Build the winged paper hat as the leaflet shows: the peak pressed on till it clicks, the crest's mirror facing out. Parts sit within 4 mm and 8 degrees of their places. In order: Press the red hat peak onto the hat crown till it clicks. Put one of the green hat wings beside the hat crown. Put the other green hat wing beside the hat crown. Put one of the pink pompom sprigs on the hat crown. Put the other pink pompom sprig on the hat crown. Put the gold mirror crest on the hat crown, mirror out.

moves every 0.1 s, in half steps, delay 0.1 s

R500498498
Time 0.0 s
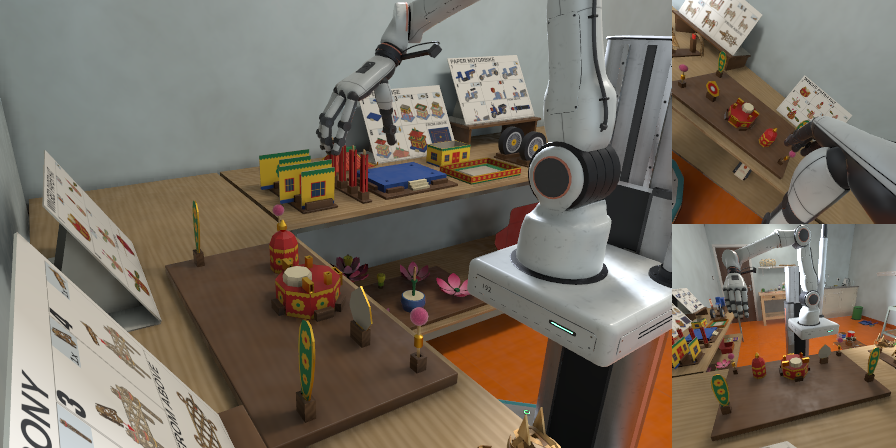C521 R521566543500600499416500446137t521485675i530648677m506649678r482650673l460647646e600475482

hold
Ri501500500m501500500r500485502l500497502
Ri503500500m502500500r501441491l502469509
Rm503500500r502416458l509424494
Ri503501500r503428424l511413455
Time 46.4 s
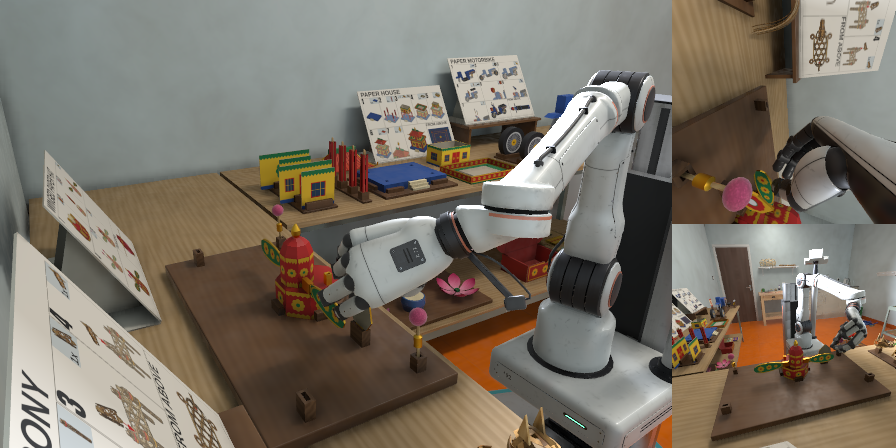C521 R514597424463570561416503446024t521544677i533589678m509589678r486559584l469557576e630534482

R558462492455506470500t500488500i500512500r500499506l501499505
R568474494446508465500r500500505
R570486495446508465500r500500503l500500502
R564492498449506469500r500500503l500500502
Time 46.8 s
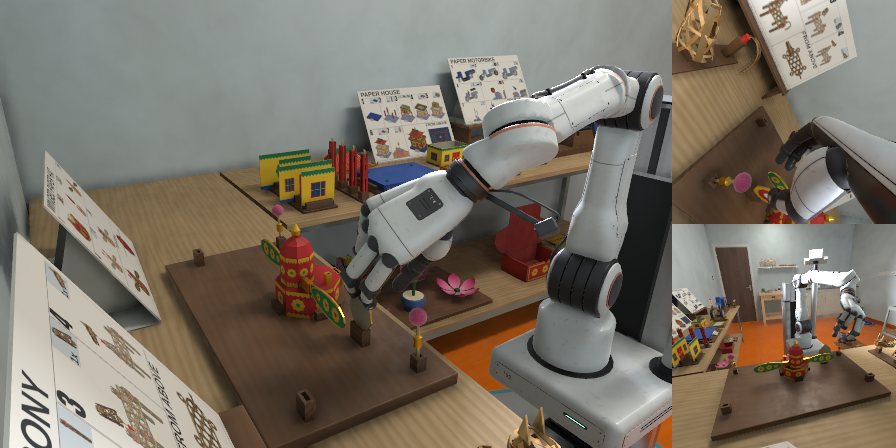C521 R528594421482592534414503449042t521535677i533598678m509598677r486558590l470556581e640535491

R552498497457506474500l500500502
R536500499470506479500r500499502l501500503
R522500500481504486500
R510502501r500499502
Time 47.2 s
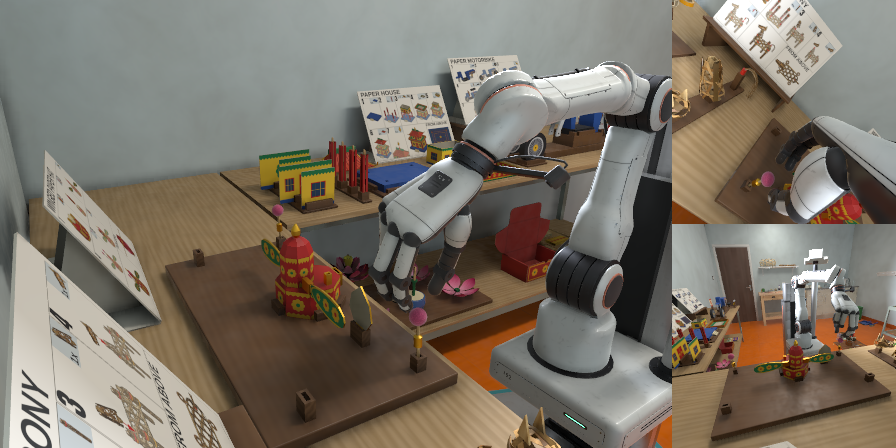C521 R537594419497599511413503451042t521535677i533598678m509598677r486557593l470556584e648537494

hold
hold
hold
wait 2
R500508500t500503500i500498500m500498500
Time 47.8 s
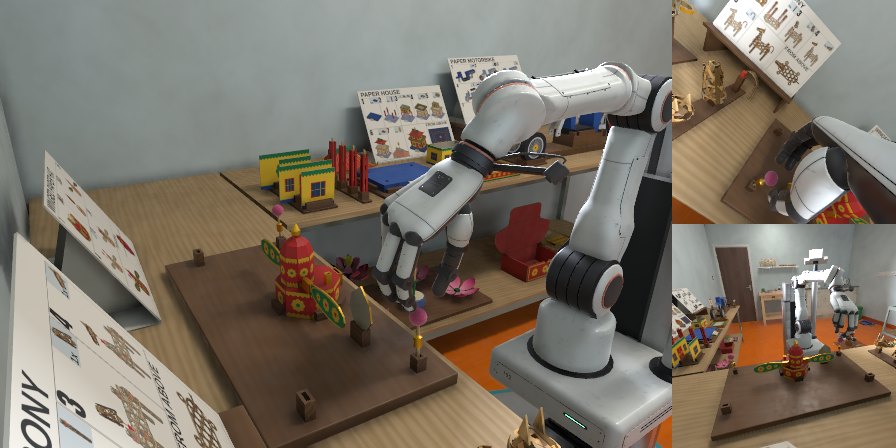C521 R537594419498599511413503451042t521535677i533598678m509598677r486557594l470556584e648537494

R500518500t500506500i500496500m500496500
R498528500
R498534500t500505500i500496500m500496500
R498530500498500500500t500504500i500496500m500496500
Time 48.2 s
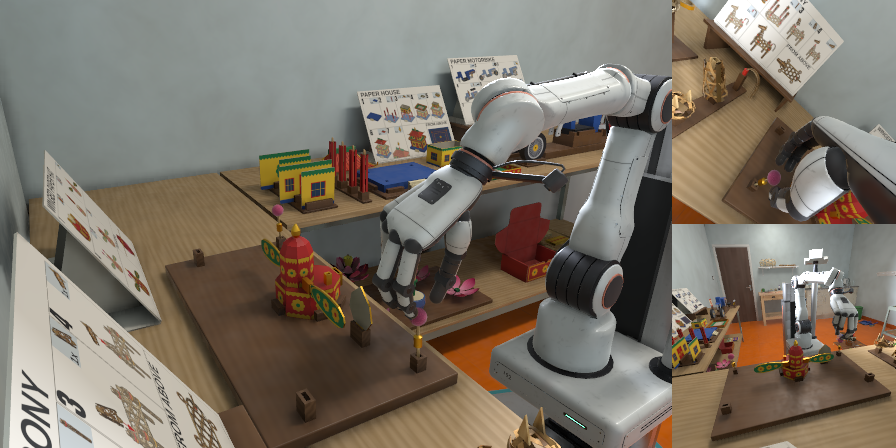C521 R537599419498599511413503451033t521540677i533594678m509594677r486557594l470556584e648537494

R500518500t500504500i500496500m500496500
R502508500t500504500i500496500m500496500
R500502500t500504500i500496500m500496500
Rt500504500i500496500m500496500
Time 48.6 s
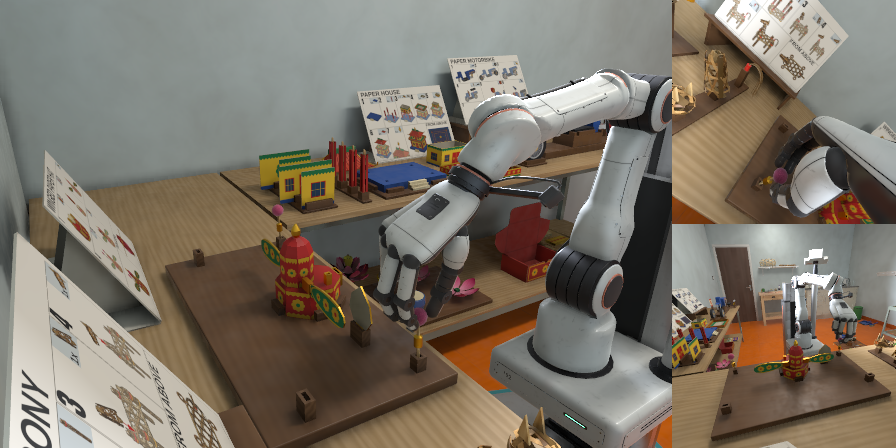C521 R537603418498599510413503451023t521545677i533589678m509589678r486557594l470556584e648537494

Rt500499500i500496500m500501500
Rt500502499i500499500m500499500
Rt501508498i500499499m500498499r500500498l500500498
Rt501513497i499497499m500495499r500500496l501500496
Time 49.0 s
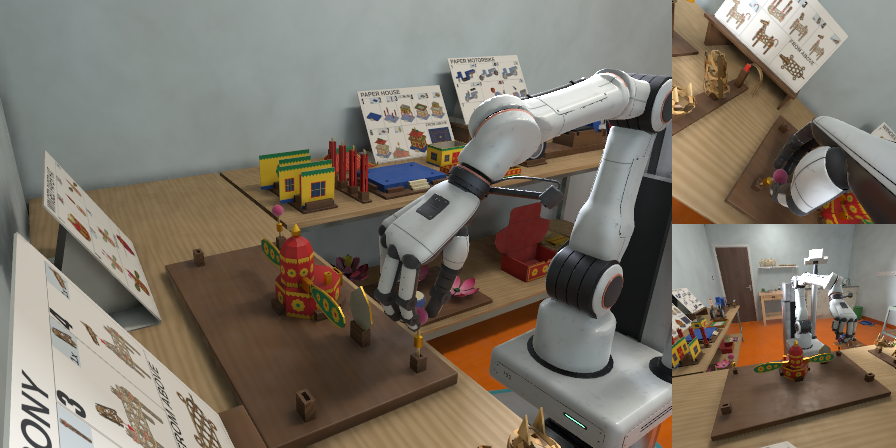C521 R537603418498599510413503451022t521545677i534587678m509588678r486557594l470556584e648537494

Rt501510498i499497499m500496499r500500496
R500498502i499496499m500495498r500500496l501501496
R500492502r500500496l501501496
R500484502i499495499r499500496
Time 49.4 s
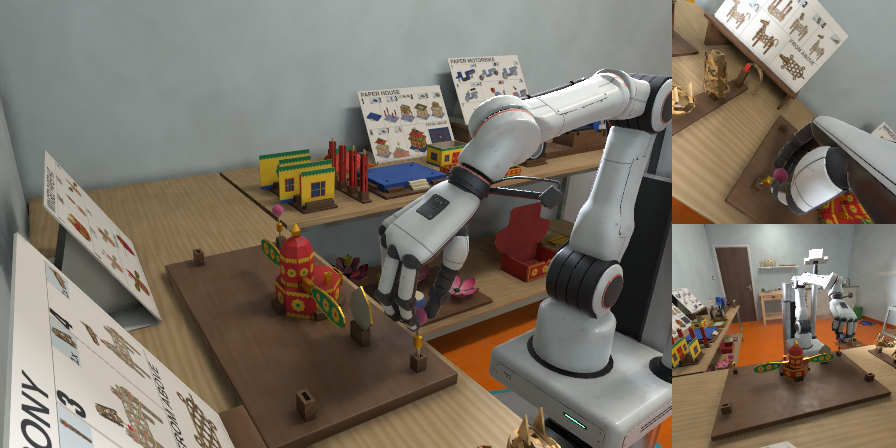C521 R537603418498599510413503451019t522547677i533588678m509588678r486557589l470556580e648537494

R498468502r499501496l500501497
R494456505r500501496l500501497
R486450517t500509497r500501496l500501497
R473450533t500508498i500496499r500501496l500501497
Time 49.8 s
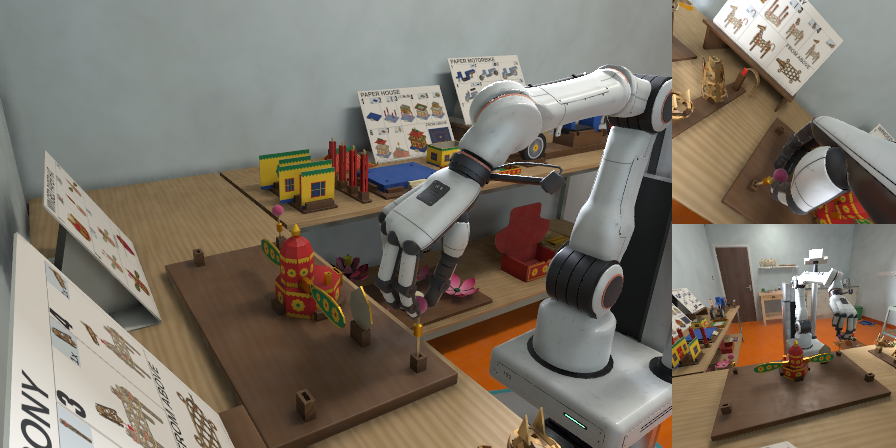C521 R536595419497599510413502451019t522547677i533587678m509588678r486557584l470558576e648537494

R457454554502500500500
R441460574
R428464589502500502500t501511497i499495498m500495498r499502499l500501499
R425468596t501512497m500494498r499502499
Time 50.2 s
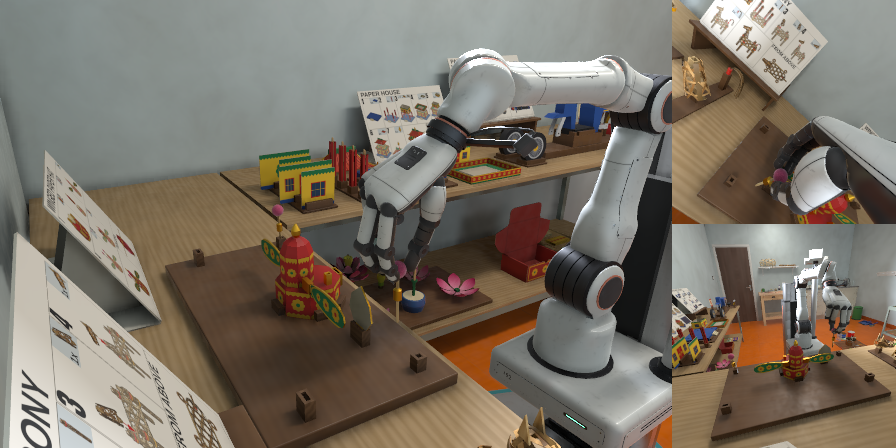C521 R524585435497599510413503450019t521547677i534587678m509588678r486558581l469559573e646536487

R423470598502500504500
R425472596i499495499m500493498r500502499
R432480587504500504500
R443490574
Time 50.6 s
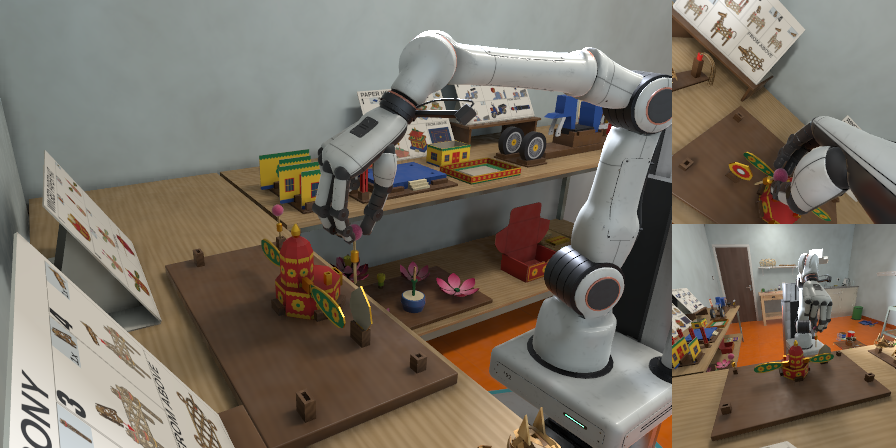C521 R509579454496599510413502450019t521547677i534587678m509588678r486560580l469560572e637534482

R461502550
R479510528
R491514513
R498512502
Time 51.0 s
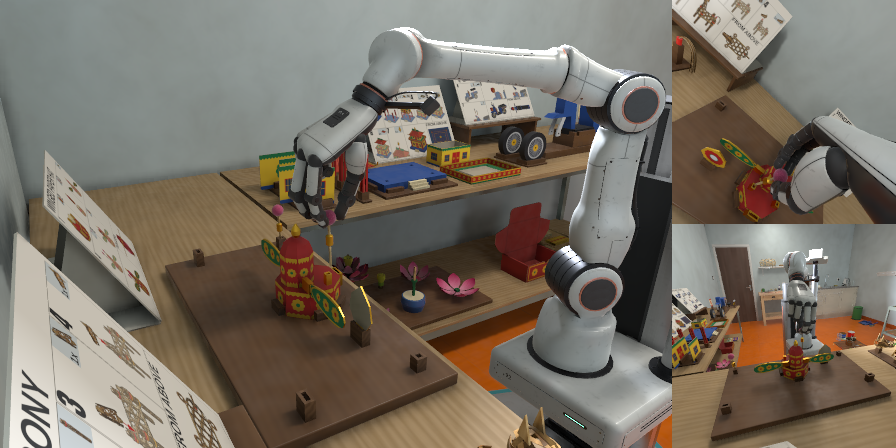C521 R502580463495599511413502450019t521547677i534586678m509587678r486561580l469560572e632534481

R500506500
hold
R502500500
hold
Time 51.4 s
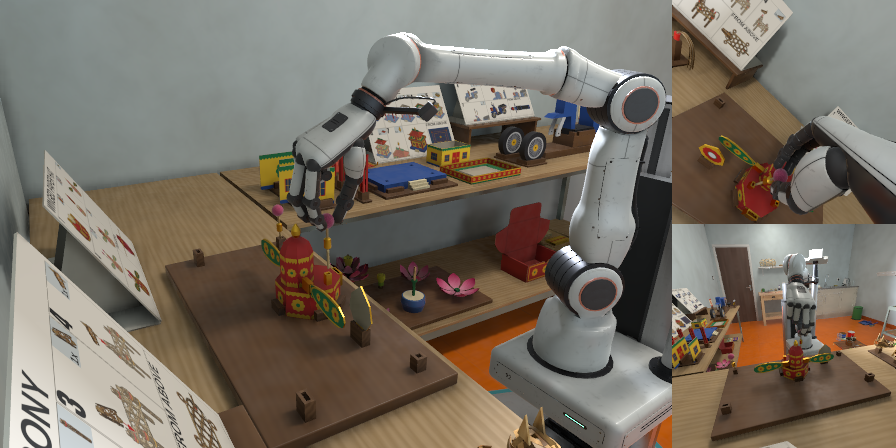C521 R502581464495599512413502450019t521547677i534586678m509587678r486561580l469560572e633534481

hold
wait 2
R502500500500502502500
R502502500
R502504500500500504500
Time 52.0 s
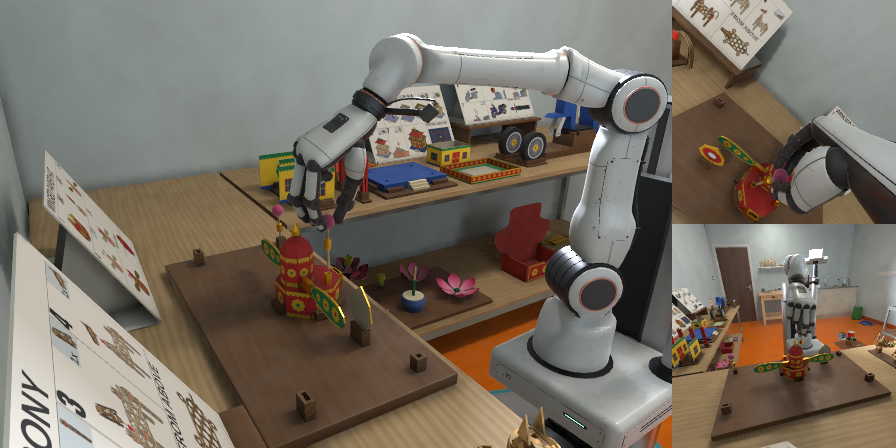C521 R502582463494599512413501451019t521547677i534586678m509587678r486561580l469560572e634534481

R502506498500500504500
R504508498500500504500
R502510500
R500510502
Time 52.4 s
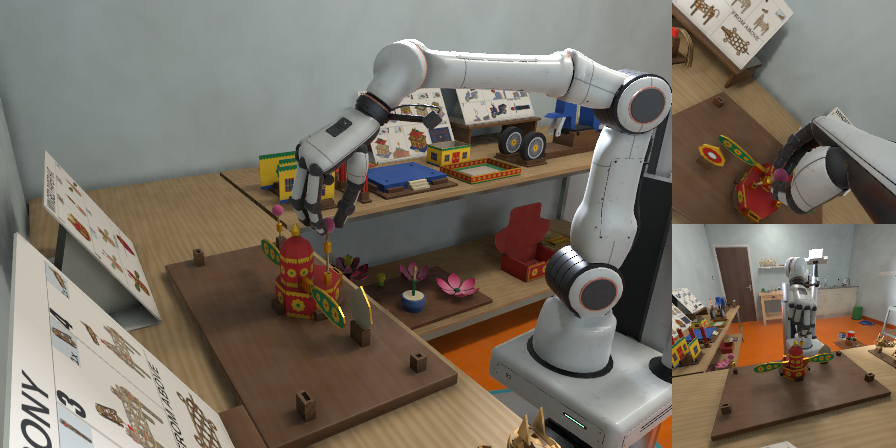C521 R502584463492599512413499451019t521547677i534586678m509587678r486561580l469560572e636534481

R500510502
R502510502
R502508500
R500508500
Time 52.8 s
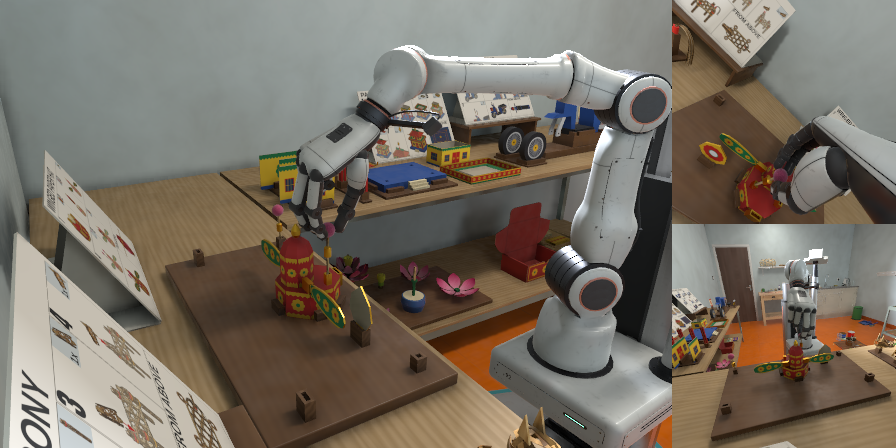C521 R502586463492599512413499451019t521547677i534586678m509587678r486561580l469560572e636534481

R500510500
R500510500
R502508500
R502508500
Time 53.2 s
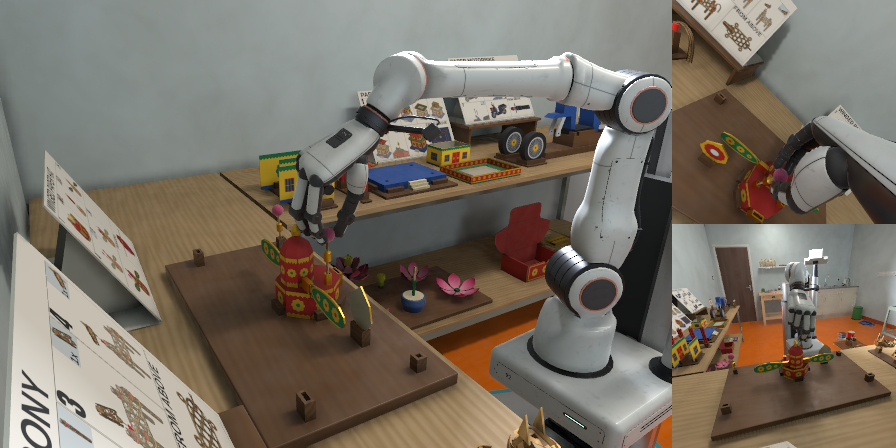C521 R502588463492599512413499451019t521547677i534586678m509587678r486561580l469560572e636534481

R500506502
R500502502
hold
hold
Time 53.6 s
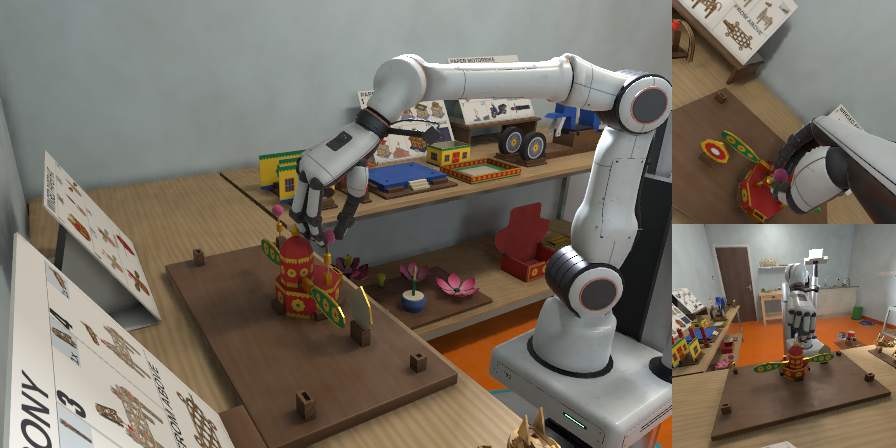C521 R502589463492599512413499451019t521547677i534586678m509587678r486561580l469560572e636534481

hold
R500502500t501510497m499494497
Rt501504499i500498499m500498499
Rt500499500i500501500m500501500
Rt500499500
R502494500t500498500i500502500m500502500
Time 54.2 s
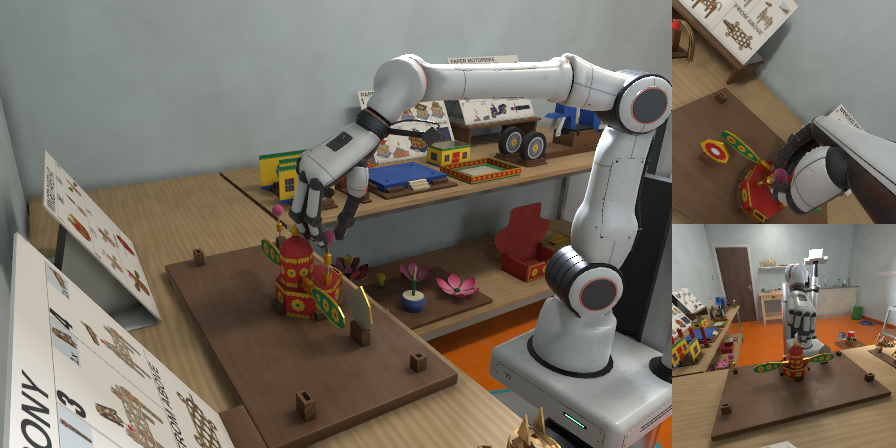C521 R502589463492599512413499451021t522546677i534587678m509588678r486561580l469560572e636534481

R502482502t500498500i500503500m500503500
R499468508t500495500i500505500m500505500r500500501l500500501
R496460516t500490500i500510500m500509500r500500504l500500504
R487468537i500508500m500507500r500498505l501497507
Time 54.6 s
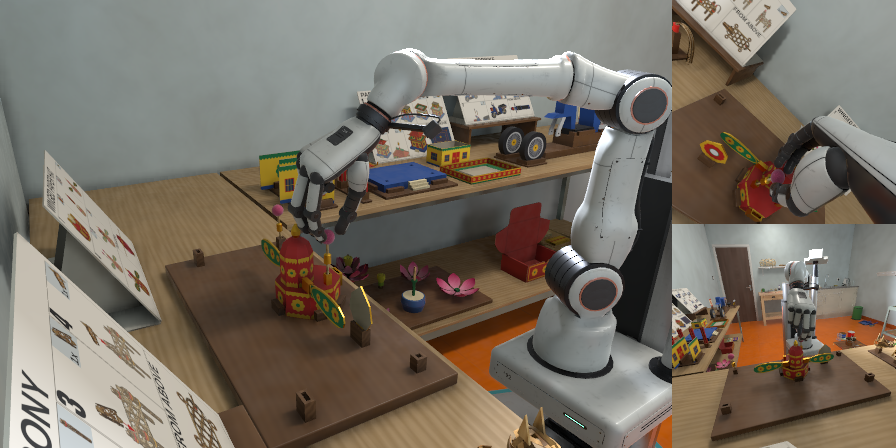C521 R502583465492599512413499451032t521540677i534593678m509594678r486561581l469560574e636534481

R476480561500500498500i500505500m500504500r500497509l501496508
R462500586500502496500r500498506l501497506
R452514605500502496500r499501505l500500502
R449524613500500496500r500500503l501500503
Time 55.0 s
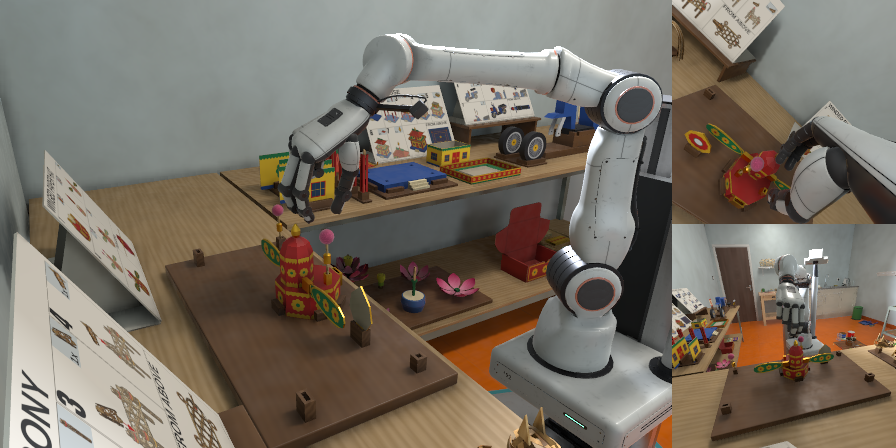C521 R496582479493599512413500451042t521535677i534598678m509598678r486558589l469556582e626534481

R447526618500500496500r500500503
R449526615
R449526617500500498500r500499502
R449526613500500498500l500500501
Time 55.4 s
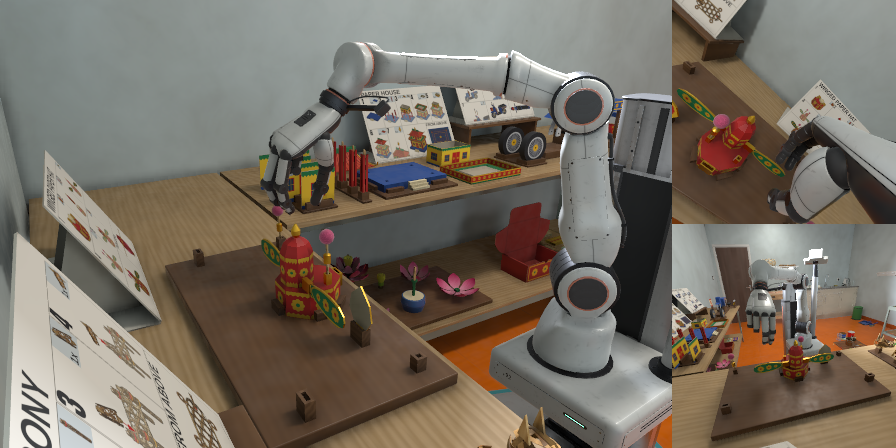C521 R483588508496599510413502450043t521534677i534598678m509598678r486558593l470556584e608537488

R449526615500502498500
R455524601
R460520586502500498500
R472512561
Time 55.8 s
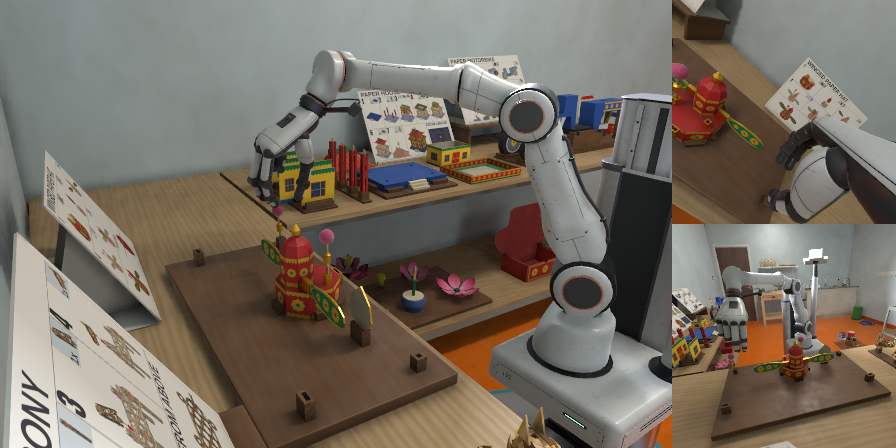C521 R473593531499600509413503451043t521534677i534598678m509598678r486557593l469556585e591545500

R484508538
R495500515
hold
hold
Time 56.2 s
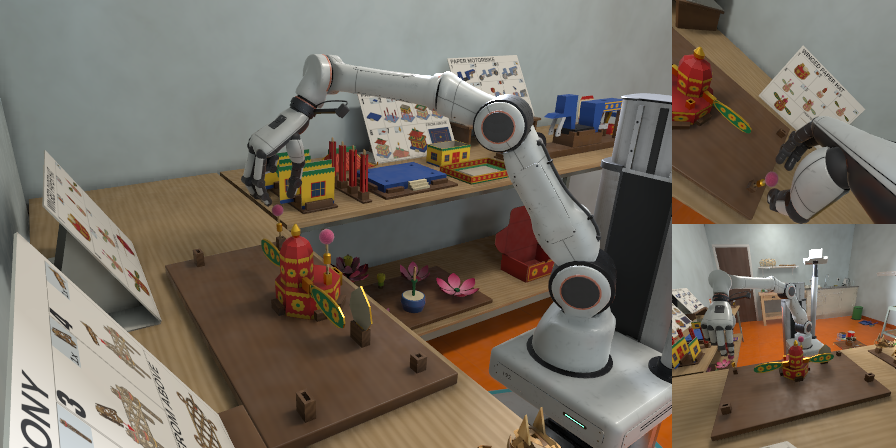C521 R471595536499600510413504451043t521534677i534598678m509598678r486557593l469556585e588547503

hold
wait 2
R502498498
R502498496
hold
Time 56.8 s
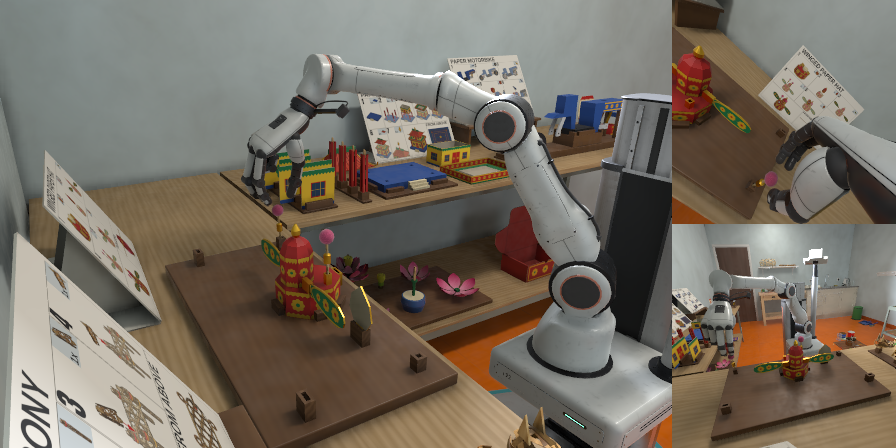C521 R471595536499599510413504451043t521534677i534598678m509598678r486557593l469556585e588547503

hold
hold
R504506498t500506500i500495500m500495500
R504516498500502502500
R504528498t500506500i500495500m500495500
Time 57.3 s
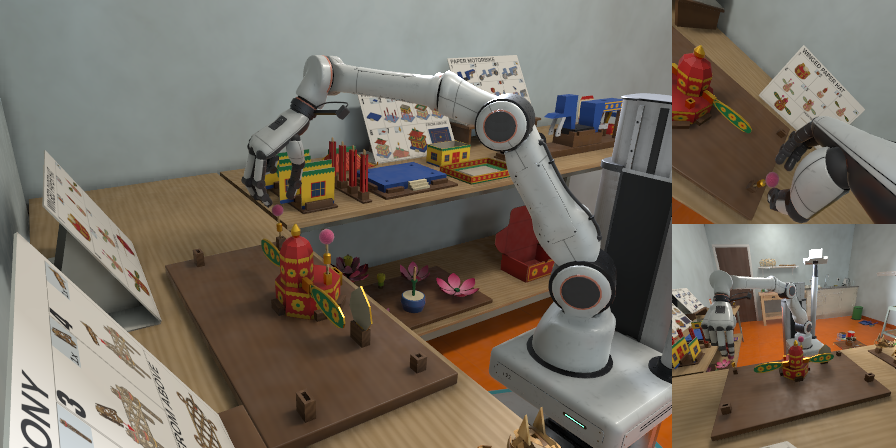C521 R471597536498599510413503451033t521540677i534594678m509594678r486557593l469556585e589547502

R502532498500500502500t500505500i500495500m500495500
R502528498t500505500i500495500m500495500
R502516498t500505500i500495500m500495500
R502506500t500505500i500495500m500495500
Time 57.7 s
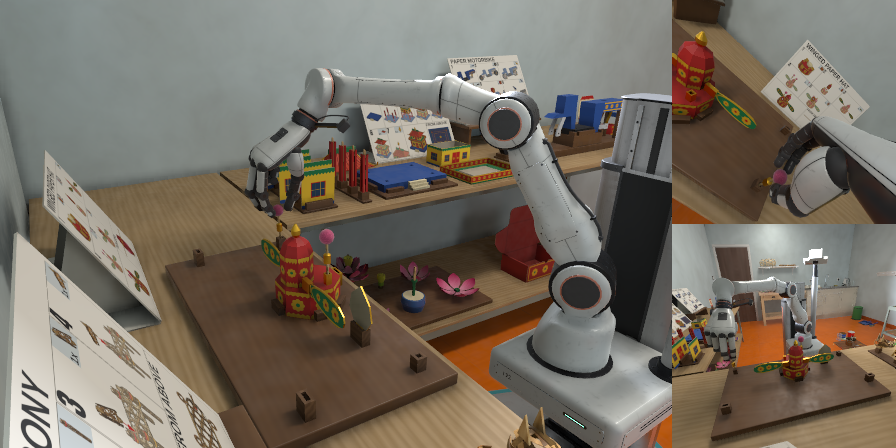C521 R471603535498599510413503451023t522545677i534588678m509589678r486557593l469556585e590546501

Rt499500500i500495500m500499500
Ri500495500
Ri500494500
Rt501508498i499499499m500497499l501500499
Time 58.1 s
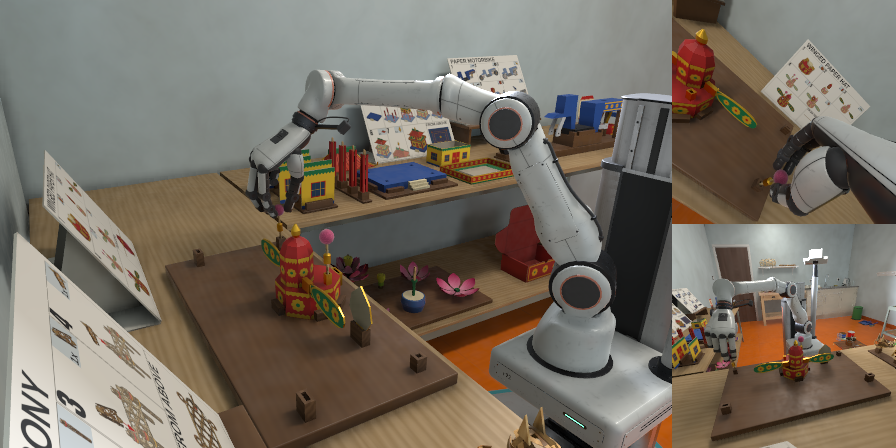C521 R471603536498599510413503451021t521543677i534583678m509588678r486557593l469556585e590546501

Rt502513497i499499499m500495498r500500496l501500496
Rm500494498
R502498498i499497499r500500496l501501496
R502496498i499496499r500500496l501501496
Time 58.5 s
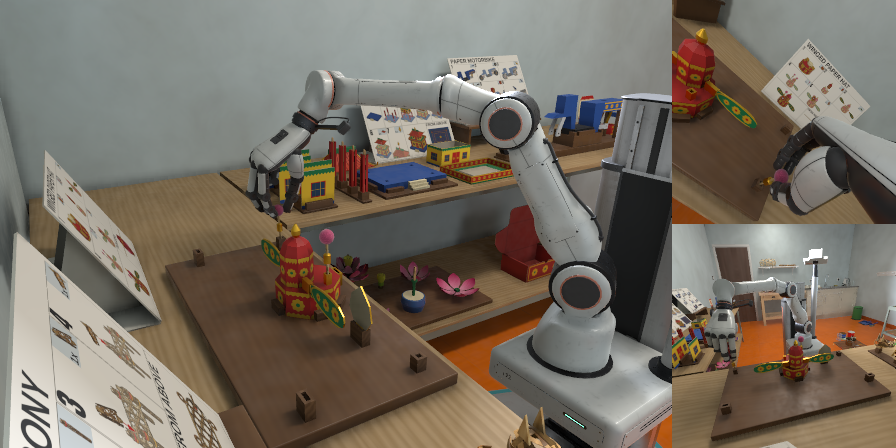C521 R471603536498599510413503451019t522546677i534585678m509588678r486557590l470556581e590546501

R502490498r500500496
R502482500r500501496l500501497
R502466498i499495498r500501496l500501497
R501454494r500501496l500501497
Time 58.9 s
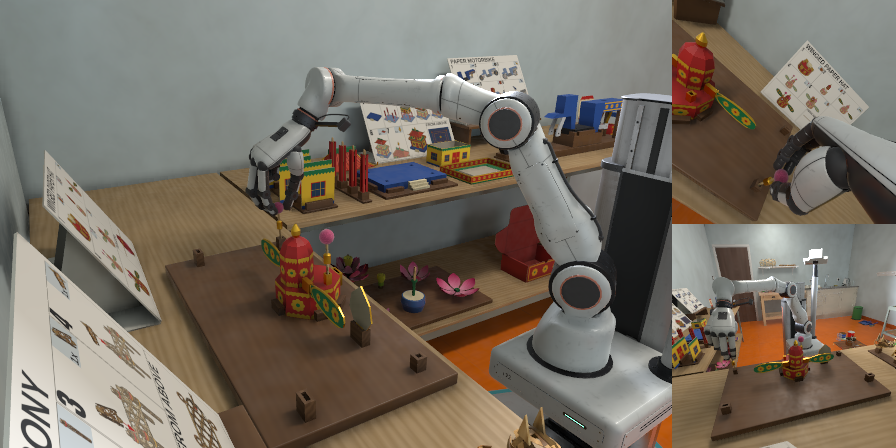C521 R471598535497599510413503451019t522546677i533584678m509588678r486558584l470558576e590546501

R508446477t501511497r499501496l500501497
R518446458500500502500
R530452431m499493498r499502498l500501498
R537460408502500502500t501512497r500502498
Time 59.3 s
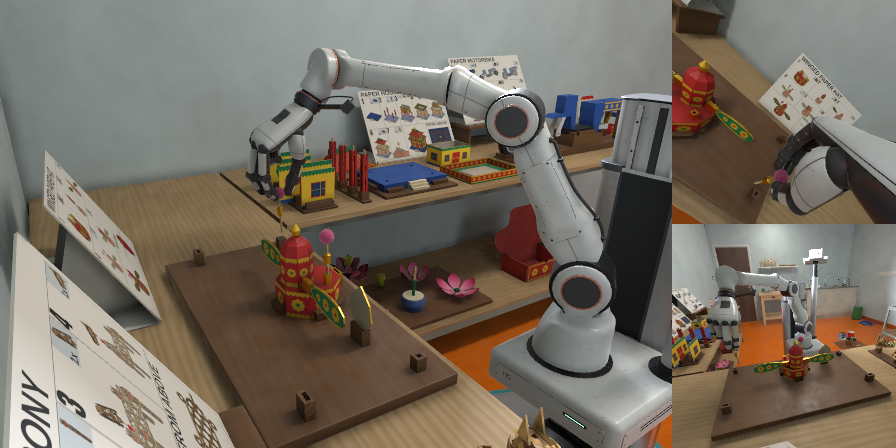C521 R474588526496599510413502451018t522546677i533584678m509588678r486559581l469559573e595542497

R544464391t501513496m499492497
R549466381m500493497r500502499
R549468381500500502500
R547470385t500513497
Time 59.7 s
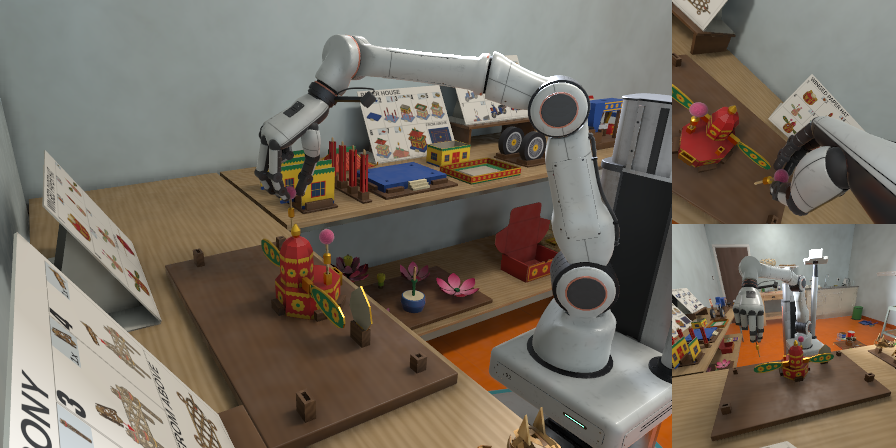C521 R485581498495599512412501452018t522547676i533584678m509587678r486561580l469559573e611536486

R544476395500498502500
R538488412
R526500437
R516510460498500500500
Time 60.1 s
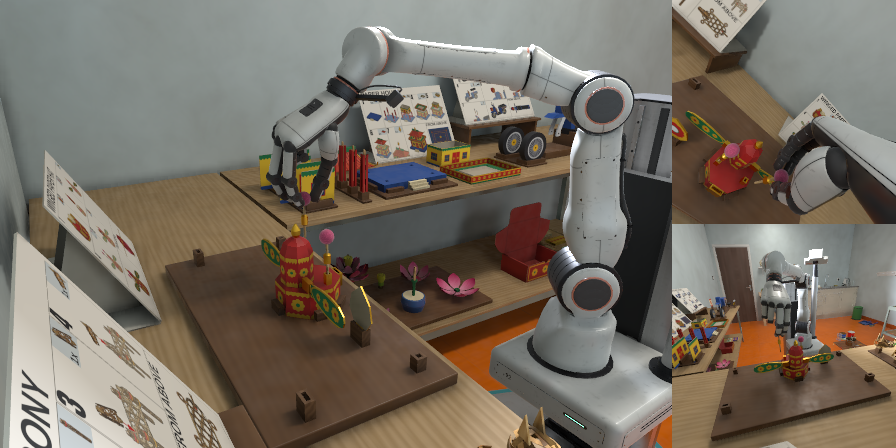C521 R491579482494599513413501451018t522547677i533584678m509587678r486561580l469559573e622534482

R508514483
R503512494
R500506500
hold
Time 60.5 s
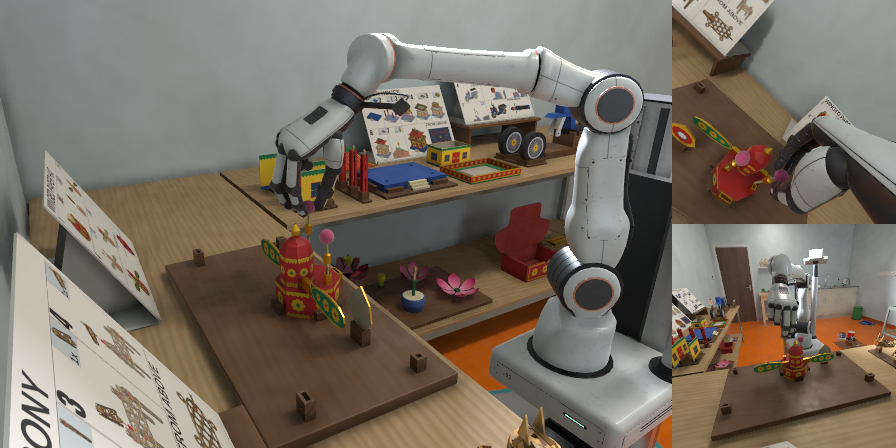C521 R492581479494599513413501451018t522547677i533584678m509587678r486561580l469559573e624534481

hold
hold
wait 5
R500500502
hold
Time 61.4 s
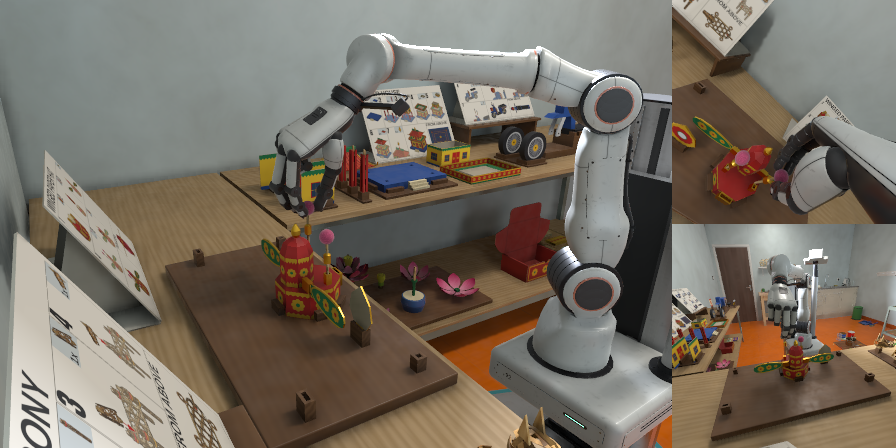C521 R492581480494599512413501451018t522547677i533584678m509587678r486561580l469559573e624534481

hold
hold
R502500500502500500500
R502502500504500502500
R502504500506500501500
